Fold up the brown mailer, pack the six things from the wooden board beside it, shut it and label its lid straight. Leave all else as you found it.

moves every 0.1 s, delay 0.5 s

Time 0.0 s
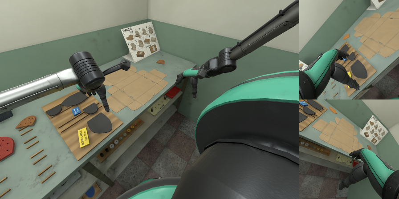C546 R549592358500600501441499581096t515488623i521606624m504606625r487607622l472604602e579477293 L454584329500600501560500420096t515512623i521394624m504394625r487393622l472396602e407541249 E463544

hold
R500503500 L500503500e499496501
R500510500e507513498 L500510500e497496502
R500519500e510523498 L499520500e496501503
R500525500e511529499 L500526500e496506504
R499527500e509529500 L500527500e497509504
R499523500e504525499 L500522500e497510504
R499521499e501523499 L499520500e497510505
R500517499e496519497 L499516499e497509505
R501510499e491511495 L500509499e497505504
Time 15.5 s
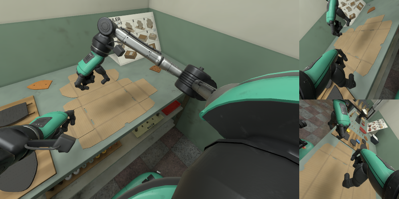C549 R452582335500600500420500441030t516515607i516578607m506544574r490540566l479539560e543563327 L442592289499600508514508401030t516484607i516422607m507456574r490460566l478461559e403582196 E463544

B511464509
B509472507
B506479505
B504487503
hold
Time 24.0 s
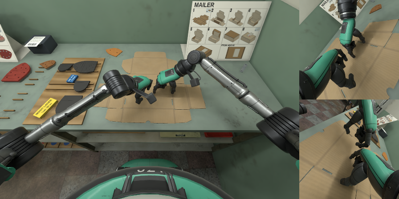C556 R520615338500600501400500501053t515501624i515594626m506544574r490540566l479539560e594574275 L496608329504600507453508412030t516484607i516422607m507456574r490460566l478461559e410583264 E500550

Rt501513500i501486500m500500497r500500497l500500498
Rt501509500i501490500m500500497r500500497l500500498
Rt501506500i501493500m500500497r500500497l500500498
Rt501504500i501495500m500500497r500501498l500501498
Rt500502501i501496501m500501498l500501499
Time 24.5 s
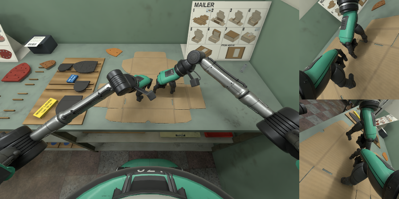C556 R519615338499600501400499501048t515504625i514592626m506544570r490540562l479540555e594575275 L496611333504600507453509412030t516484607i516422607m507456574r490460566l478461559e411584265 E500550

Rt500501501i501497501m500501500r499502501l500501501
Ri501498500m500500502r499501502l500500502
Rt501500500i501499500m500499503r500500503l500500503 L501501503
Ri501500500m500499504r500499503l500499503 L501501504
Rt500499500
Rm500500503r500500502
Rl501500501
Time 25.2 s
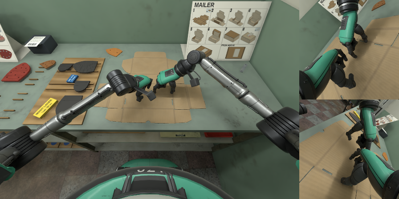C556 R519615338500600501400500501048t515504625i514590626m506545566r490541559l479541553e594574275 L496611333504600508453509412030t516484607i516422607m507456574r490460566l478461559e411584265 E500550

Rl501500501
Ri500501500m500500501r500500501 L500501489e493498496
Rl500500501 L499502467500501500500
Rm500500501 L497502450
Rt500498500r500500501 L497502445
L498507448
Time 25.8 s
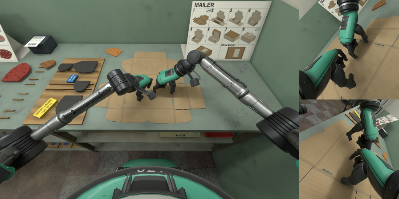C556 R519615338500600501400500501048t515504625i515591625m506544571r490541563l479539557e594574275 L496611333504600508453509412030t516484607i516422607m507456574r490460566l478461559e411584265 E500550

L499517451
L499520463499501500500
L500516482
L500512497
L501510502
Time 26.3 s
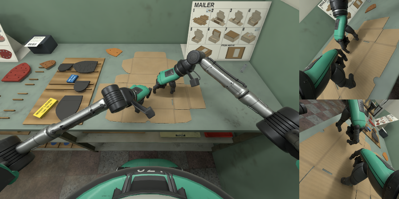C556 R519615338500600501400500501048t515504625i514591625m506544573r490541564l479539558e594574275 L495612313504600508452510413030t516484607i516422607m507456574r490460566l478461559e403584254 E500550

L500508502
hold
hold
Lt501501500
Lt501502500
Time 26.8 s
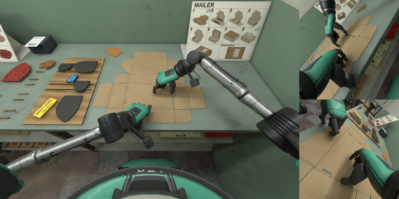C556 R519615338500600501400500501048t515504625i514591625m506544573r490541565l479539558e594574275 L494620300505600508451509413030t516484607i516422607m507456574r490460566l478461559e400585246 E500550

R502514500 L500504506
R502516500 L501503514
R502517500 L501503518
L501503517
L500503512t500501500
Lt499499500
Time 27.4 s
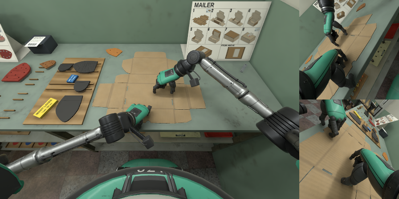C556 R519615338500600501400500501048t514504625i514591625m506544573r490541565l479539558e594575275 L494620300504600508451509413030t516484607i516422607m507456574r490460566l478461559e400585246 E500550

hold
Lt497497499
Lt496496499
hold
L500501507t495495498
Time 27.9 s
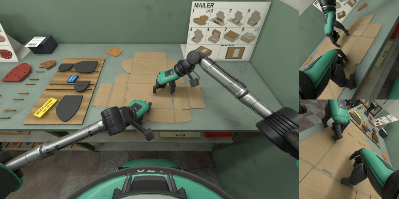C556 R519615338500600501400500501048t514503624i514590625m506544573r490541565l479539558e593575276 L495620306504600507451508413033t518488608i516422607m507456574r490460566l478461559e402585250 E500550

L500498507t495495498
L500494507t495495498
L500493506t496495498
hold
Lt497495497
hold
Lt497495497
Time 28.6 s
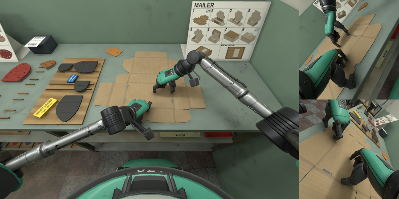C556 R519615338500600501400500501049t515503624i513590625m506544573r490541565l479539558e593575275 L494619305504600507451508413032t516486608i516422607m507456574r490460566l478461559e402585249 E500550

L501496507e500498506
L501492508
L501488509t498496497
L501486510
L501486511
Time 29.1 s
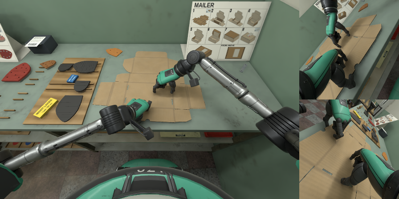C556 R519615338500600502400500501049t514503624i513590625m506544573r490541565l479539558e594575275 L494618305504600507451509413031t515485608i516422607m507456574r490460566l478461559e402585249 E500550

L501485512t499496497
L501488512
L501493509
hold
Lt499498497
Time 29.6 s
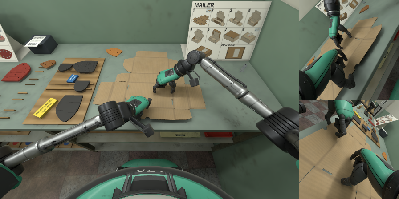C556 R519615338500600502400500501049t514503624i513590625m506544573r490541565l479539558e594575275 L494613307505600507451509413030t515484608i516422607m507456574r490460566l478461559e402584252 E500550

hold
L502496508t499499498
L502491513t499500498
L502487519
L502487522t499500498
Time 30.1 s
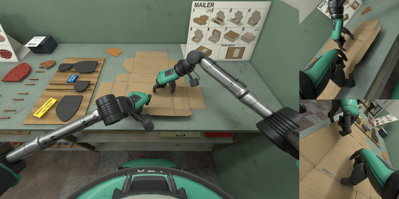C556 R519615338500600502400500501049t514503624i513590625m506544573r490541565l479539558e594575275 L494610308504600507451509413029t515483607i516422607m507456574r490460566l478461559e402584254 E500550

L501490526
L501494529t499500499
L502501531
L503509533t499501499
L503515532
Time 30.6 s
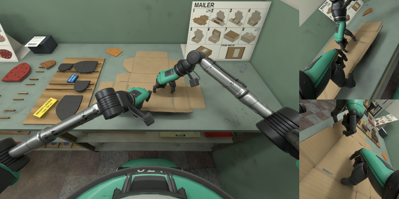C556 R519615338500600502400500501049t514503624i513591625m506544573r490541565l479539558e594575275 L495605313505600508451509413029t515483606i516422607m507456574r490460566l478461559e404583258 E500550

L502516530t499501499
L502515525t499501499
L501514520
L501511514t499502499
hold
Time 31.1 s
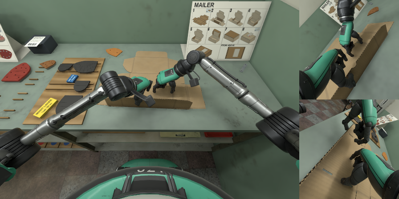C556 R519615338500600502400500501049t514503624i513591625m506544573r490541565l479539558e593575275 L495606326504600507451508413029t516484607i516422607m507456574r490460566l478461559e408583264 E500550

hold
hold
hold
Lt498499498
hold
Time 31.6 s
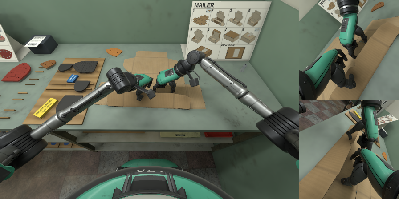C556 R519615339500600502400500501049t514503624i512591625m506544573r490541565l479539558e594575276 L496610334505600507451509413031t516485607i516422607m507456574r490460566l478461559e411583266 E500550

hold
L496485495t497504507i499494509e493494501
L491466486t496510515i499489517e487489502
L484460482500504501500t496516516i500486515
L477469482499509502500t497517509i501488508
L469480485498514502500t496513501i500488501
L463490488497518502500t501509498i500490498
L460495489497520502500t503506499
L459495489497521502500t504503500
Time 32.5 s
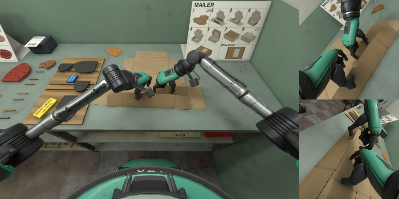C556 R519615338500600501400500501049t515503624i513591625m506544573r490541565l479539558e593574275 L494601329505600508451509413045t514494619i514411622m507456574r490460566l478461559e406580266 E500550

L459495488496520502500t502501500
L460495488496520502500
L461497482496518504500
L461498475495515507500
L461501467494512509500
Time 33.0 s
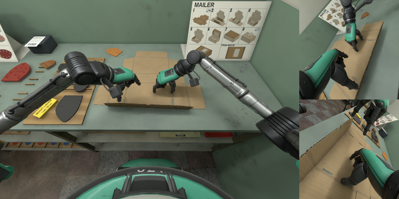C556 R519615338500600501400500501049t515503624i513591625m506544573r490541565l479539558e594574275 L476593322502600505429505430070t514512623i515398625m507456574r490460566l478461559e388566256 E500550

L463505465494511510500
L472519471495508508500
L482533483496505506500
L492542504
L498541521
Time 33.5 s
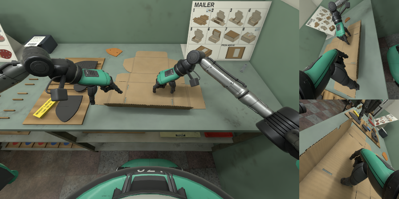C556 R519615338500600501400500501049t515503624i513591625m506544573r490541565l479539558e593574275 L455592311495600499411495454069t515512623i515399625m507456574r490460566l478461559e376545243 E500550

L501527519
L501511509
hold
hold
hold
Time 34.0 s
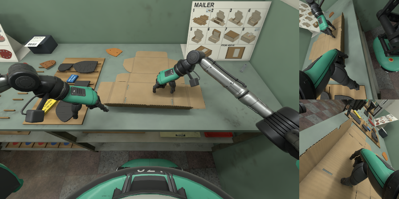C556 R519615338500600502400500501049t514503624i513591625m506544573r490541565l479539558e593575275 L444605303484599494408483464069t515512623i515399625m507456574r490460566l478461559e375543240 E500550

hold
hold
hold
R503516498 L498500515
R503515498 L496500528
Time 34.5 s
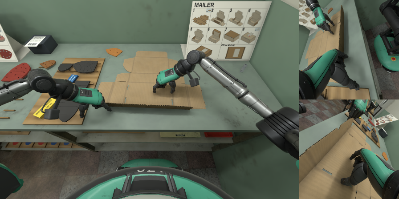C556 R519615338500600501400500501049t515503624i513591625m506544573r490541565l479539558e593575275 L444610307484599494408483464069t515512623i515399625m507456574r490460566l478461559e376547240 E500550

L501500536
L508501536m499500501
L517501532
L524500527
L530500520i500494498
L533501512500501501500i500493497
L533501505500504500500i500492497m501500500
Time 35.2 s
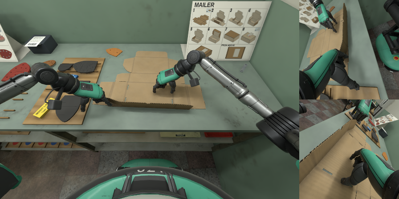C556 R520615338500600501400500501049t514503624i513591625m506544573r490541565l479539558e594574275 L444610317484599494408483464069t515512623i515399625m507456574r490460566l478461559e381558248 E500550

L530500500501507500500i500493497
L525500494501508500500i500493497
L520500491500508500500i500493497
L515501489500507500500
L512501489500506500500i500493497
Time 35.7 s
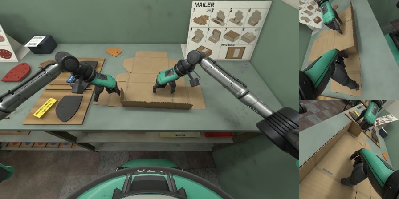C556 R519615338500600501400500501049t514503624i513591625m506544573r490541565l479539558e594574275 L457610326483598493408482465070t515512623i515398625m506456575r490460566l478461559e392569260 E500550

L507501492499504500500
L503501498
hold
Li501496498
hold
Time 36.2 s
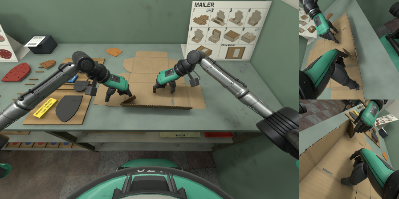C556 R519615338500600501400500501049t514503624i513591625m506544573r490541565l479539558e594574275 L468610322483598497404482477071t515512623i515395624m507456575r490460566l478461559e395571263 E500550

hold
Li500497498
hold
L500501501500500500500
Li501497498
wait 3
Li501497498
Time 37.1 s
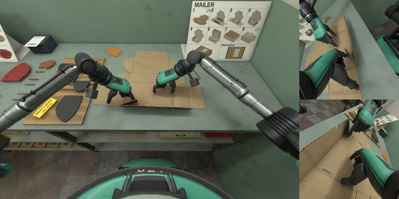C556 R519615338500600501400500501049t514503624i513591625m506544573r490541565l479539558e594574275 L469610321483598496404482479072t515512623i515394623m507456575r490460566l478461559e395571263 E500550

hold
hold
hold
Li500496498
hold
Li500495497
hold
Li500494497
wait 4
Li501495497
hold
hold
Li500495497
hold
Li500495497
hold
hold
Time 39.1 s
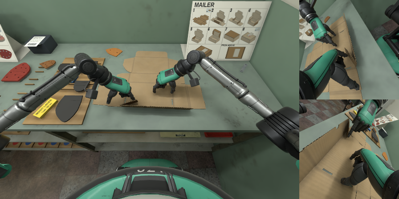C556 R519615338500600501400500501049t514503624i513591625m506544573r490541565l479539558e594574275 L469610321483598497404482479073t515512623i515392623m507456575r490460566l478461559e395571263 E500550

hold
L501478504t500491502i500503501
L501457508t500485501i500510502
L499449516500501499500t500485499i500512502
L496459524500503497500t500488493i500511500
L492481537500506494500t500489486
L488502548500508492500t501490485i500508490
L486514554500509491500t500496491i500512482
L485515556501509491500t500497497i500509493
L485515556501509491500t501489497i501510503m500500497r500500498l501500499
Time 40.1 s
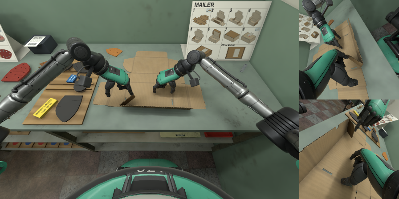C556 R519615338500600501400500501049t514503624i513591625m506544573r490541565l479539558e593574275 L469594325484599497403484480050t515496623i515405626m507456575r490460566l478461559e397567270 E500550

L486516555501508491500t501499499i501501496m499500500r500500499l501500500
L488524549502507493500t500496500i501505494m500500499r500500499
L491534539502506495500t499505500i499492498m500500501r500500501l500500501
L495545524t500502500i499496500
L498550512501501499500t500504499i500498496
